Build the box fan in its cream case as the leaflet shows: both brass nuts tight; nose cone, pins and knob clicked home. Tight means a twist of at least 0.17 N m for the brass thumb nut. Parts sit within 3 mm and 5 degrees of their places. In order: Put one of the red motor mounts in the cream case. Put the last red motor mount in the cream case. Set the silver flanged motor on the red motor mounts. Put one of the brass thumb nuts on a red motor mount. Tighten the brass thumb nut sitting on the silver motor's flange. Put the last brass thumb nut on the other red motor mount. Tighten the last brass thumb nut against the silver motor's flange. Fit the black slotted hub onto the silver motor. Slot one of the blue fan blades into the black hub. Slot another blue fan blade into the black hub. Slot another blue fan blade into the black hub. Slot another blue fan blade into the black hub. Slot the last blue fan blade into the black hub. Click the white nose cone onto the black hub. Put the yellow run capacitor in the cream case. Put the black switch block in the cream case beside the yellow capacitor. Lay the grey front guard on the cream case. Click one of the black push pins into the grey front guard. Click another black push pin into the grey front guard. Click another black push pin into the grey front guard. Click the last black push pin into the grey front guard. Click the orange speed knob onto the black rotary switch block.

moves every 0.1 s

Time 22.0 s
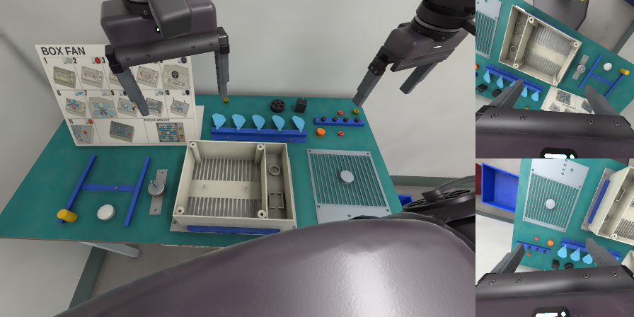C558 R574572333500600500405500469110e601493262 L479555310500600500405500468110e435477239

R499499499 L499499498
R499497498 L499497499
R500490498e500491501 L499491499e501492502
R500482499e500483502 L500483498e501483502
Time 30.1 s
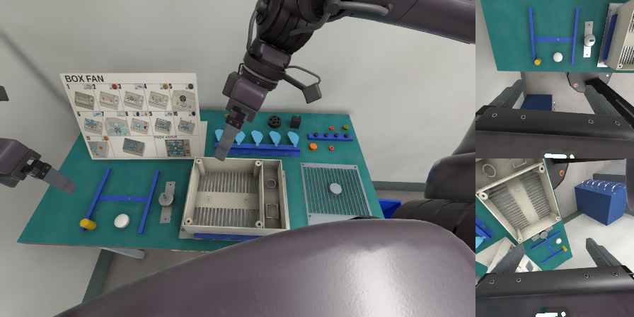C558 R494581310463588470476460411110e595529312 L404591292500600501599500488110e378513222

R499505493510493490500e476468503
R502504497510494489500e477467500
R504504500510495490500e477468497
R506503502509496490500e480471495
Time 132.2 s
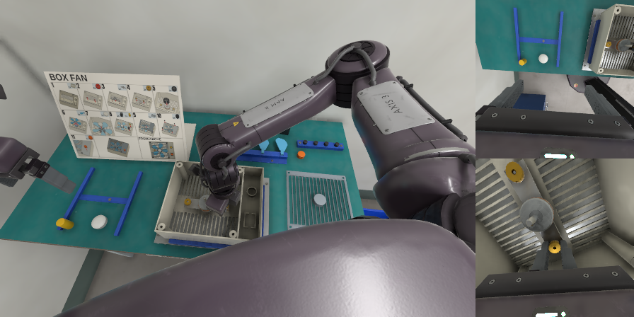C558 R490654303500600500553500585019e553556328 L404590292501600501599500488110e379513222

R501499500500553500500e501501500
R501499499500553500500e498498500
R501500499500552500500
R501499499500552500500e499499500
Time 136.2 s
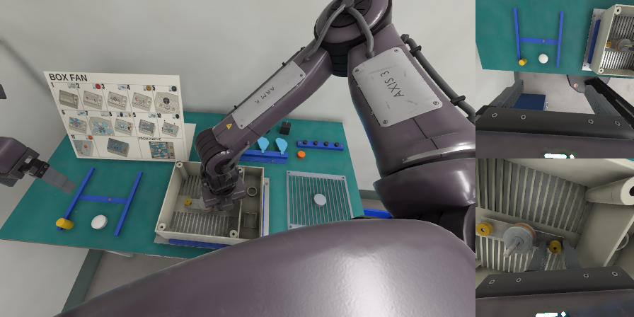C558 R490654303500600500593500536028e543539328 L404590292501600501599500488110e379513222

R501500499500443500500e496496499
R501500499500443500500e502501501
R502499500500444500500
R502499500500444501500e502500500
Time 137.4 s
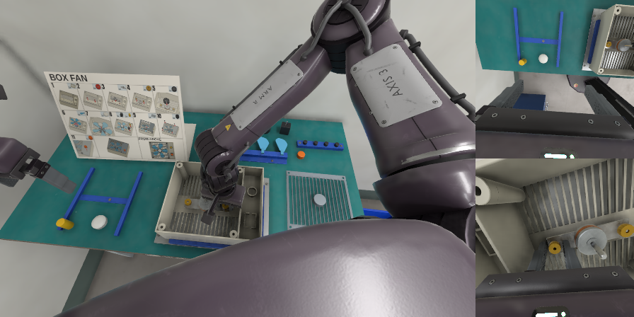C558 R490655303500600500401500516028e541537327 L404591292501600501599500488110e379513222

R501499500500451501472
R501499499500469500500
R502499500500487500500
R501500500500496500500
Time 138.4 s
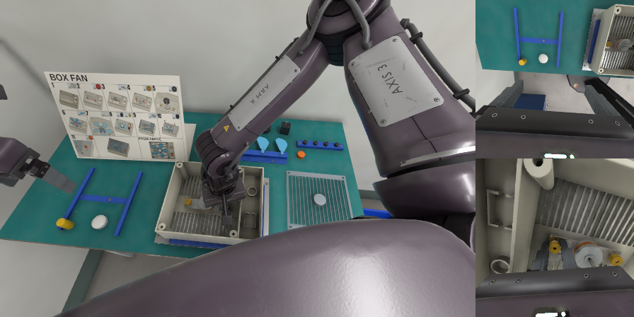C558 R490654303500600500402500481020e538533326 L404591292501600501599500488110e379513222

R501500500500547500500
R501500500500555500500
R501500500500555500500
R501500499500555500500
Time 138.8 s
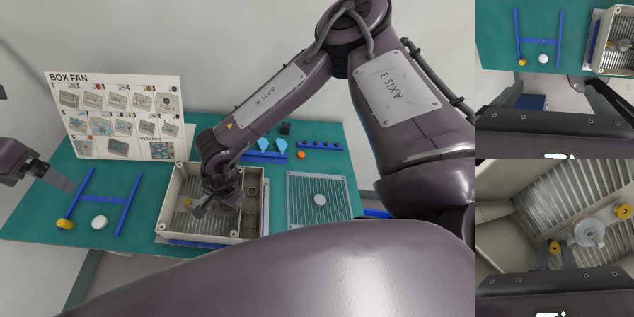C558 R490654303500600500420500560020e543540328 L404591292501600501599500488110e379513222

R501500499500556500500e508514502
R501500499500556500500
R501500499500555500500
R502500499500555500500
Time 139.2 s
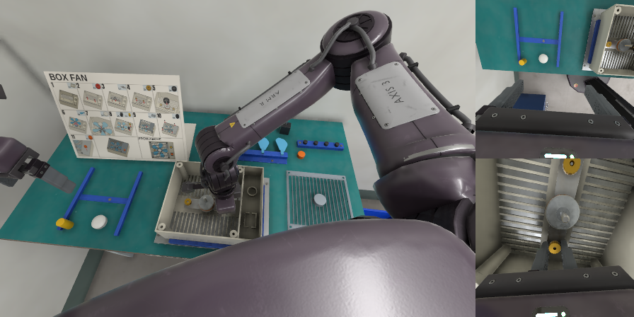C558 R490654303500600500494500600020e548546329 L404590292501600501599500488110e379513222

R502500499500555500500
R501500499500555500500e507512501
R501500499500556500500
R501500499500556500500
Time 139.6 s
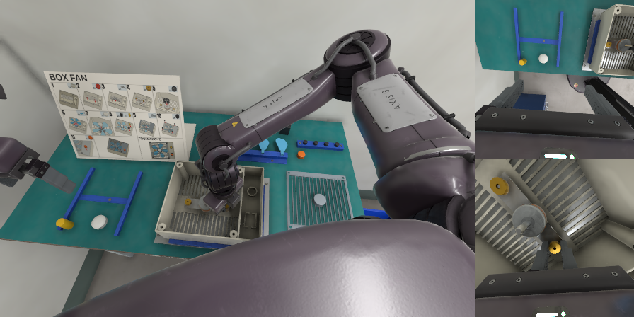C558 R490654303500600500571500570020e551552329 L404590292501600501599500488110e379513222

R501500499500555500500
R501500499500555500500e504511499
R501500499500555500500
R501500499500556500500e500501500
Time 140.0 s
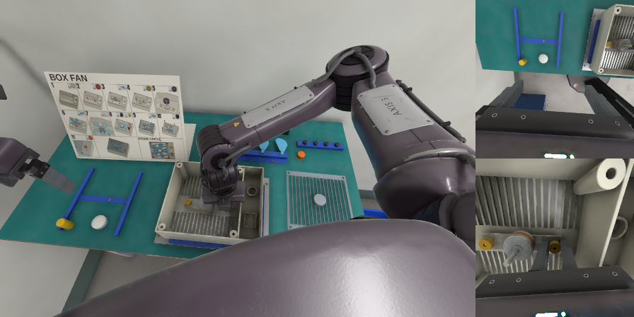C558 R490654303500600500600500493020e553558328 L404590292501600501599500488110e379513222

R501500499500556500500
R501500498500555500500e500502500
R501500499499555500500e498498500
R501500499499555500500
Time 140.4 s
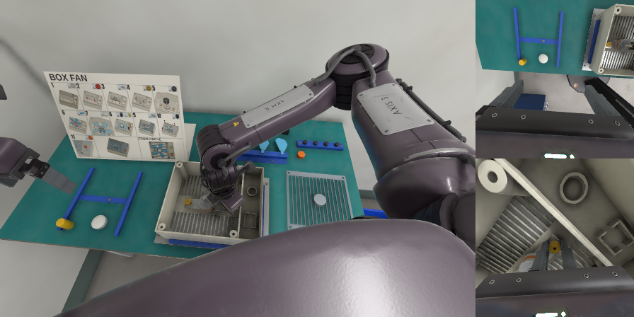C558 R490654303500600500568500427020e553557328 L404590292501600501599500488110e379513222

R501500499500556500500e498498500
R501500499500556500500
R500500499500556500500e498500500
R501500499500555500500e497498500
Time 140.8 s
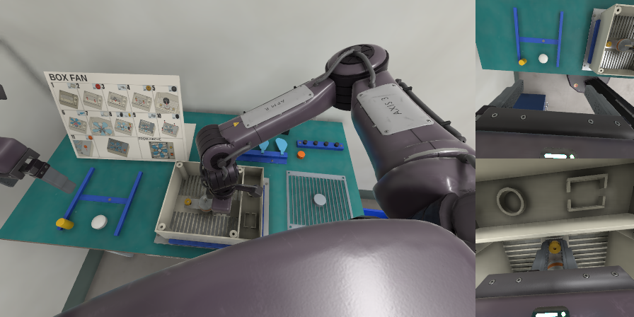C558 R490654303500600500479500402020e553557328 L404590292501600501599500488110e379513222

R500500499500555500500
R501500499500554500500e504508499
R501500499500549500510
R501500499500531500508
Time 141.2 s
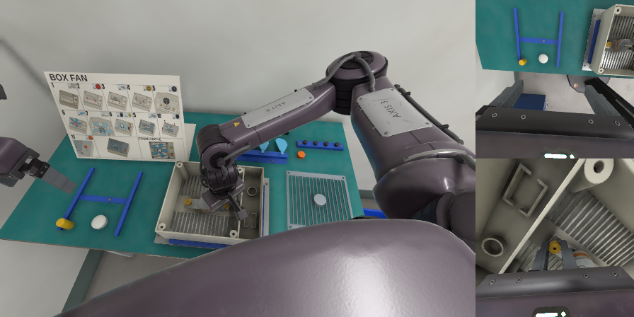C558 R490655303500600500421500439020e554560328 L404590292501600501599500488110e379513222

R501500499500513500500
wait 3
R501499500
hold
hold
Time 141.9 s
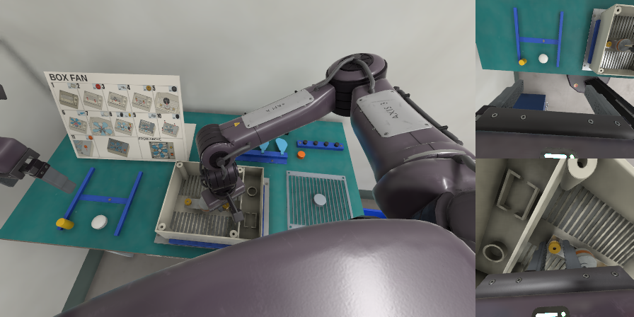C558 R490655303500600500414500449028e554561328 L404590292501600501599500488110e379513222

hold
R501500499500477501500
R501500499500453501500
R501499499501445500500e494488502
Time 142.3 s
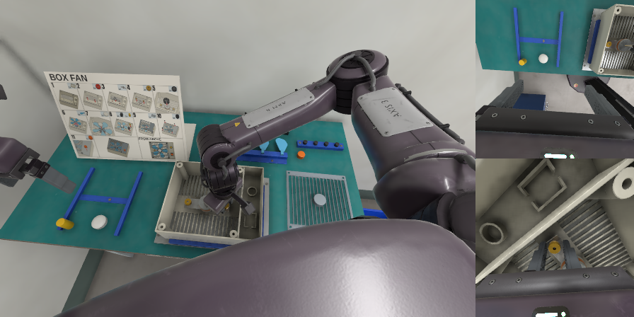C558 R490655303500600500446500416028e554560328 L404590292501600501599500488110e379513222

R501499499501445500500
R501499499500445500500e494484502
R501499500500444500500
R501499500500444500500
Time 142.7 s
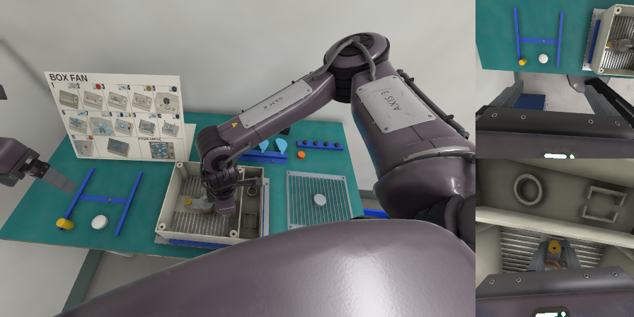C558 R490655303500600500528500404028e551553329 L404591292501600501599500488110e379513222

R501500499500445500500
R501500499500445500500e492485500
R501499500500445500500
R501499500500445500500
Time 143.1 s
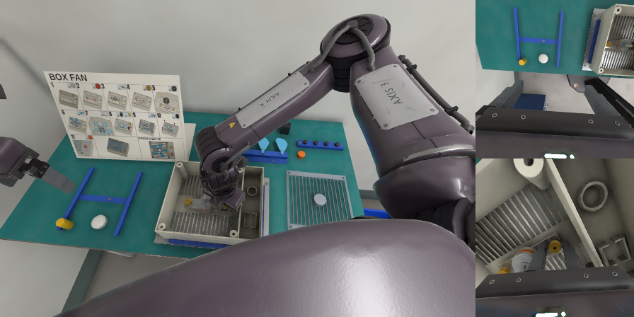C558 R490654303500600500591500458028e548547329 L404590292501600501599500488110e379513222

R501499499500444501500e493485499
R502500499500444501500
R501499500500445500500
R501499499500445500500e489484497
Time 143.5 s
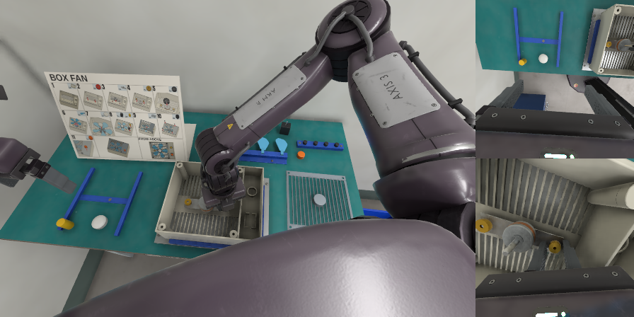C558 R490655303500600500591500541028e544541328 L404591292501600501599500488110e379513222

R501499499500445500500e493490498
R501500499500445500500e499496500
R501500500500445501500e501500500
R501499500500445501500e501499500
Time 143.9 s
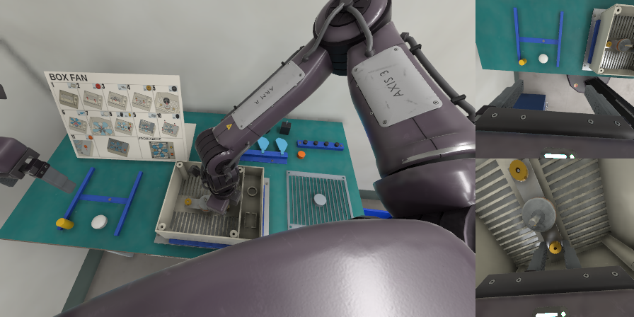C558 R490654303500600500530500595028e542538328 L404590292501600501599500488110e379513222

R502499500500445500500e500502500
R501500499501444500500
R501500499500445500500e499502500
R501499500500445500500
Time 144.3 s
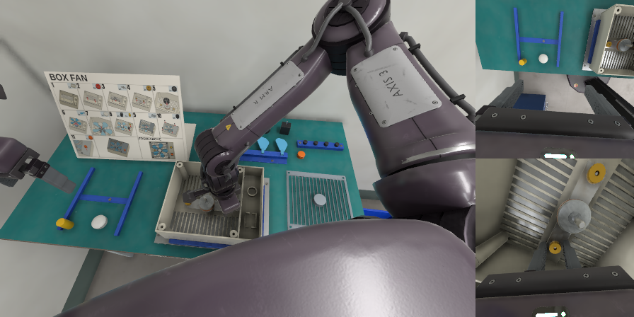C558 R490654303500600500448500585028e542538328 L404590292501600501599499488110e379513222

R501500500500445500500e502501501
R501500499500445500500
R501499499500445500500
R501499499500446500500
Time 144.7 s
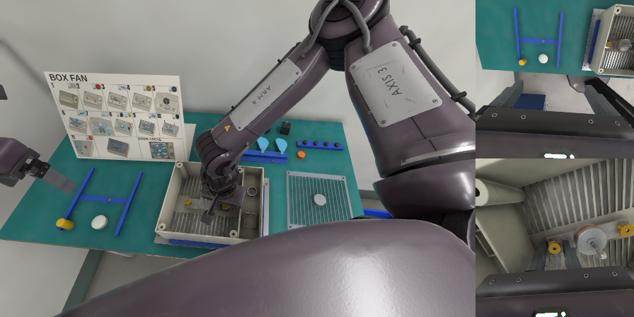C558 R490655303500600500401500517028e540535327 L404591292501600501599500488110e379513222

R501499499500451500472
R502499500500469500500
R502500500500487500500
hold
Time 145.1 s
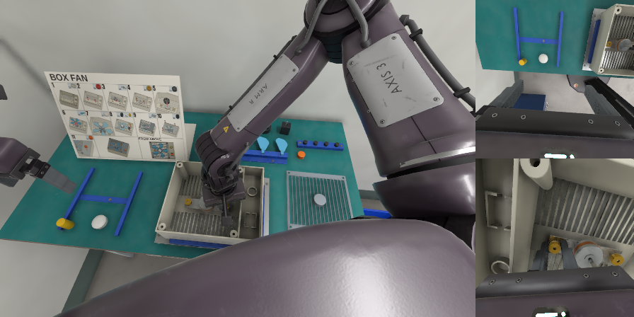C558 R490655303500600500402500478022e537531326 L404591292501600501599500488110e379513222

hold
hold
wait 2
R501499499500524501500
R501499499500547501500
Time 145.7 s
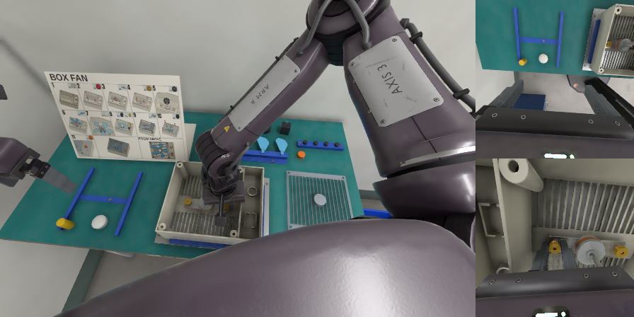C558 R490655303500600500400500503021e538533326 L404591292501600501599499488110e379513222

R501499499500554500500
R501499499500555500500
R501499499500555501500
R501500499500555501500
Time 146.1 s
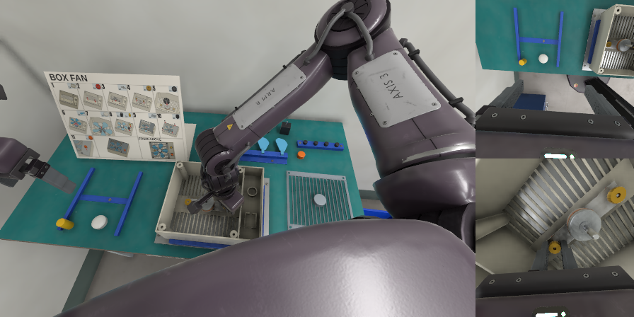C558 R490655303500600500428500569021e544540328 L404591291501600501599499488110e379513222

R501500499500555500500
R501499499500555500500
R501500499500556500500e509513501 Le501499502
R501500499500556501500
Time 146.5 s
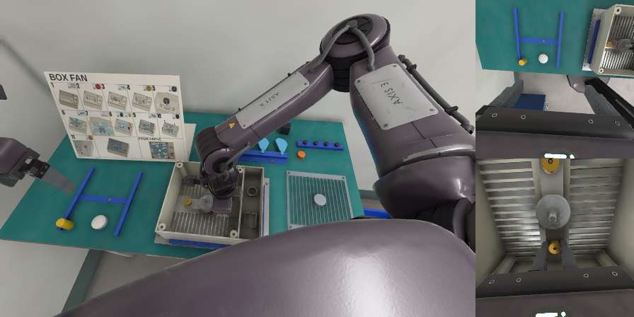C558 R490654303500600500516500599021e548547329 L404590292501600501599499488110e379513222

R501500499500555501500
R501499499500555500500
R501500499500555500500e505511500
R501500499500555500500
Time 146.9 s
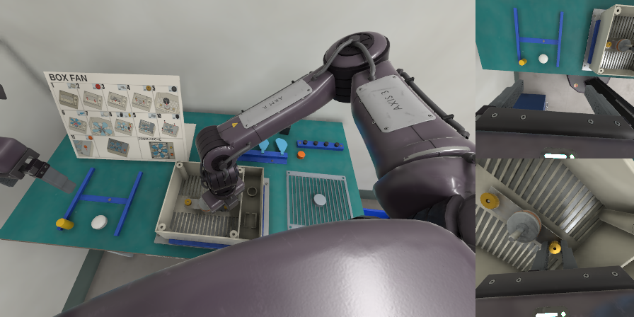C558 R490655303500600500578500562021e551553329 L404590292501600501599500488110e379513222

R501500499500555500500
R501499498500555500500
R501500498500555500500e503510499
R501500499500555500500e501499501
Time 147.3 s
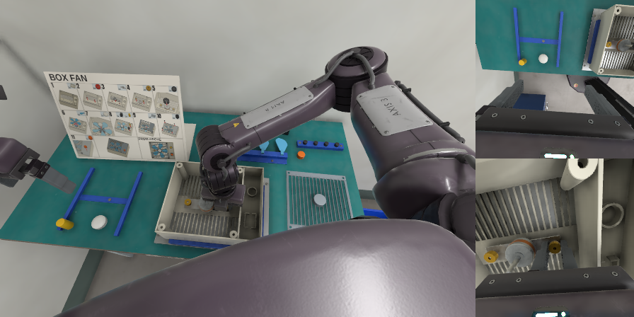C558 R490655303500600500596500472021e553558328 L404590291501600501599500488110e379513222

R501500499500555500500
R501500499500555501500e500498500
R501500499500556501500e498496500
R500500499500555500500e499501500
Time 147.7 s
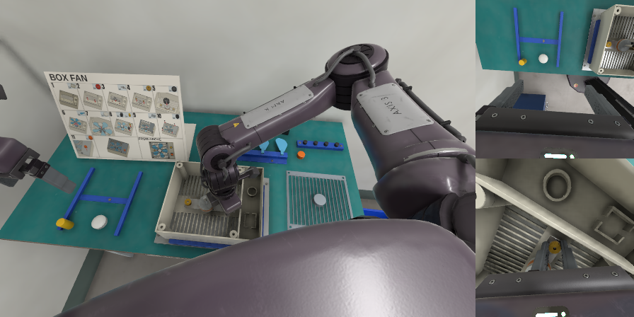C558 R490655303500600500551500414021e553557328 L404590292501600501599500488110e379513222

R500500499500555500500e500499501
R500500499500555501500
R500500499500555501500e501500500
R500500499500555501500e499498500
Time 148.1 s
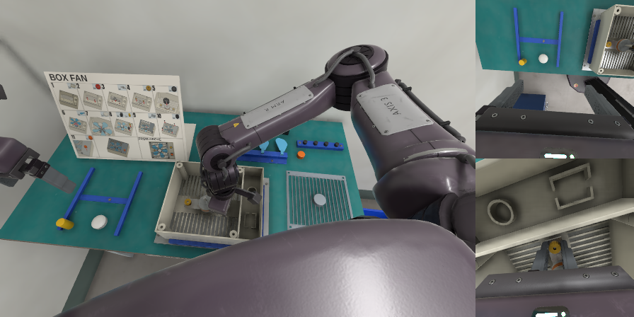C558 R490655303500600500460500408021e553558328 L404590292500600501599500488110e379513222

R500500499500553500500
R500500500500548500510
R500500500500532501508
R501499500500514501500
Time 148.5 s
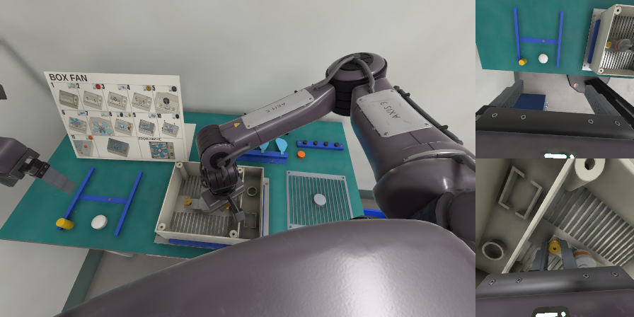C558 R490655303500600500416500446023e554561328 L404590292501600501599500488110e379513222

hold
R501500499
hold
R501500499500500500500
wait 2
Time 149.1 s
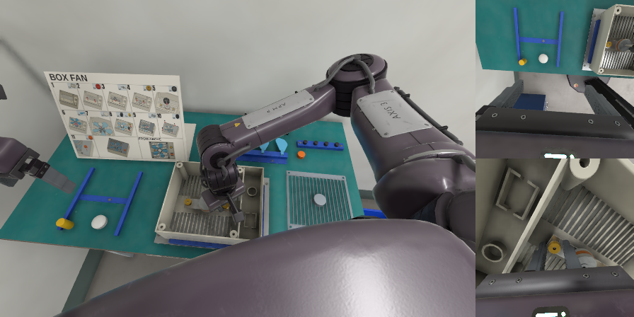C558 R490655303500600500415500448029e554561328 L404590292501600501599500488110e379513222

R501499500500476500500e496493501
R501499500500453500500
R501499499500446500500e494486502
R501499499500445501500
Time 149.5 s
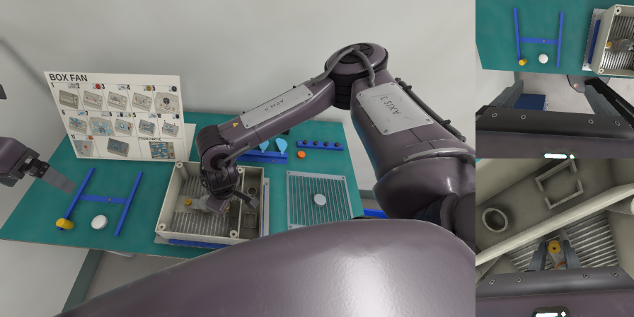C558 R490655303500600500466500406029e553557328 L404590292501600501599500488110e379513222

R501499500500444501500
R502500499500445500500e493486501
R501500499501445500500
R501499500501445500500
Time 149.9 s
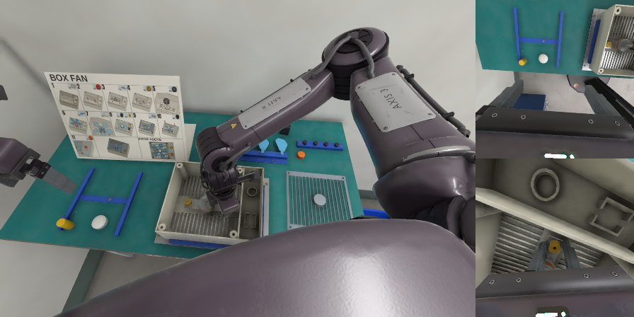C558 R490655303500600500549500413029e550551329 L404591292501600501599500488110e379513222

R501499500500445500500e493486500
R501499499500445500500
R501499499500444500500
R501499499500445500500e492483499
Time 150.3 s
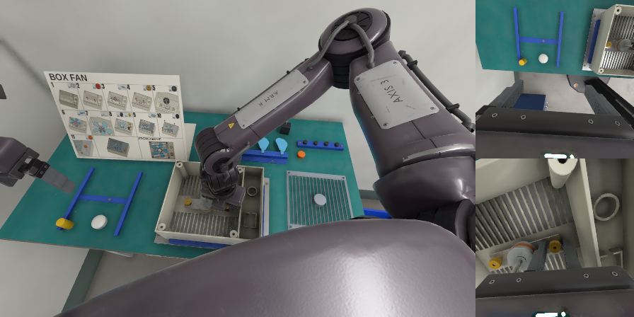C558 R490655303500600500598500479029e547545329 L404590292501600501599500488110e379513222

R501500500500445501500
R501500500500445500500
R502500499500445500500
R501499499500445501500e498493499
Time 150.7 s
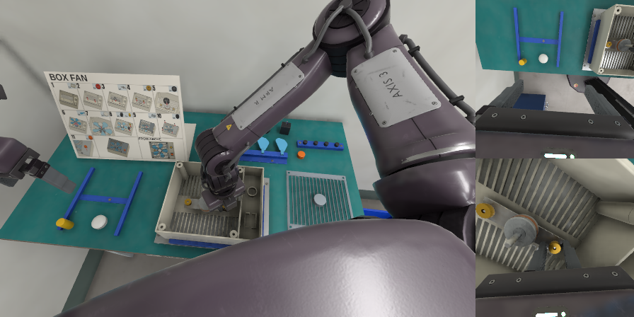C558 R490655303500600500580500559029e543539328 L404590292501600501599500488110e379513222

R501499499500445501500e501499500
R501499500500445500500e499500500
R501500500500445500500e499500500
R501500499500444500500e499500500
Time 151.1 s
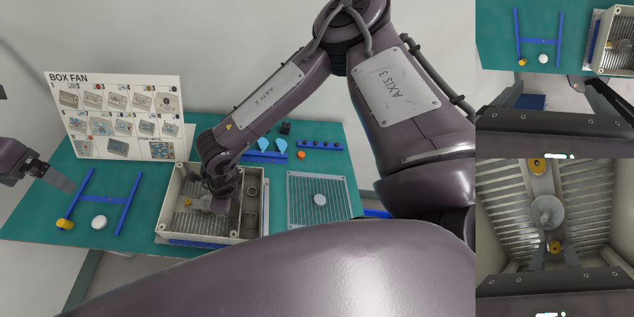C558 R490655303500600500508500600029e542538328 L404590292501600501599500488110e379513222

R501499499501445500500e499500500
R501499500500445501500e501499500
R502500500500445500500e503502501
R502500500500445500500
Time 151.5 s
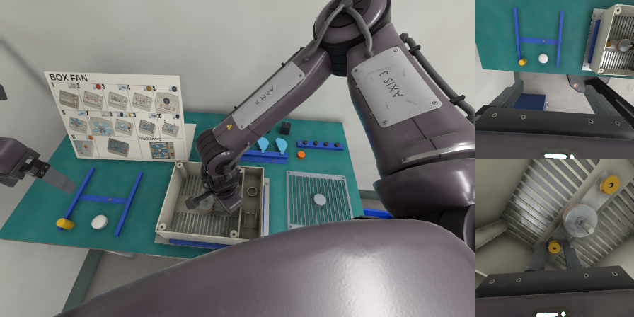C558 R490655303500600500431500572029e542538328 L404591292501600501599500488110e379513222

R501500499500445500500e500501500
R500499499500445500500
R501499499500446500500e494493498
R501499500500452500471
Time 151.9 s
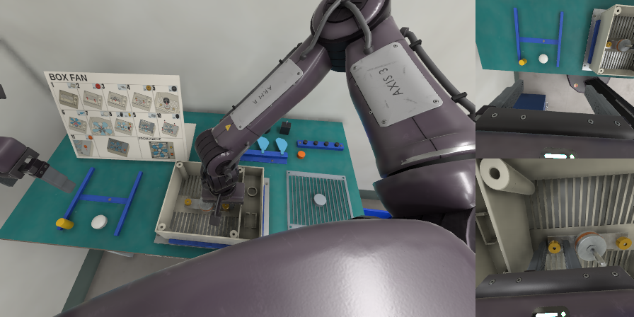C558 R490655303500600500400500498029e541536327 L404590292501600501599500488110e379513222

R501500499500469500500
R501500499500487501500
hold
R501499500500500500500
